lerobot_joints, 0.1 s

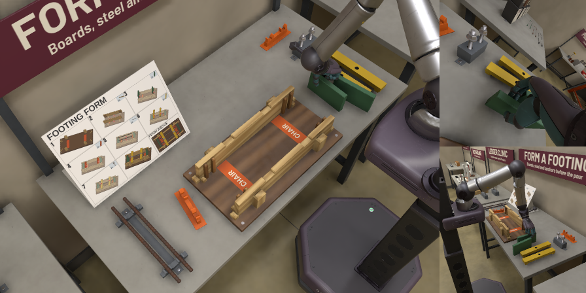R joints 26 69 30 103 87 -63 -17, 469 -118 897, 0 0 -100, -4 -100 0, 32, tips 15 23 124, 24 70 125, 6 70 125, -10 41 66, -21 39 60. Torso joints 872. Base. Camera -44 867 2154, 38 -35 -85, -69 -72 -1
{"j1.pos": 25.8, "j2.pos": 69.3, "j3.pos": 29.6, "j4.pos": 103.0, "j5.pos": 86.8, "j6.pos": -63.1, "j7.pos": -17.5, "grip.pos": 33, "thumb_x.pos": 15.1, "thumb_y.pos": 23.3, "thumb_z.pos": 124.1, "index_x.pos": 23.7, "index_y.pos": 70.2, "index_z.pos": 125.3, "middle_x.pos": 6.2, "middle_y.pos": 70.5, "middle_z.pos": 125.5, "ring_x.pos": -9.8, "ring_y.pos": 40.6, "ring_z.pos": 65.6, "little_x.pos": -21.4, "little_y.pos": 39.0, "little_z.pos": 59.6, "t1.pos": 871.5, "forward.pos": 0.0, "left.pos": 0.0, "turn_left.pos": 0.0}

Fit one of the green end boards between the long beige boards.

{"j1.pos": 25.7, "j2.pos": 69.4, "j3.pos": 29.6, "j4.pos": 103.1, "j5.pos": 86.8, "j6.pos": -63.1, "j7.pos": -17.4, "grip.pos": 26, "thumb_x.pos": 15.1, "thumb_y.pos": 28.3, "thumb_z.pos": 124.1, "index_x.pos": 23.7, "index_y.pos": 64.2, "index_z.pos": 125.2, "middle_x.pos": 6.2, "middle_y.pos": 64.5, "middle_z.pos": 125.5, "ring_x.pos": -9.8, "ring_y.pos": 40.6, "ring_z.pos": 65.4, "little_x.pos": -20.8, "little_y.pos": 39.4, "little_z.pos": 59.2, "t1.pos": 871.6, "forward.pos": 0.2, "left.pos": 0.1, "turn_left.pos": 0.0}
